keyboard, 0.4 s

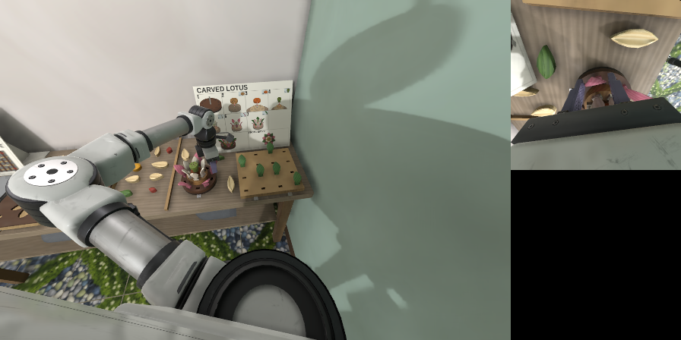R -178 526 475, -3 100 -3, 43 -1 -90, 43. Base. Camera 1389, 0 76 65, 100 0 0

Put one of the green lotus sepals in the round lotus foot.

> d5 r46 w3 e5 z5
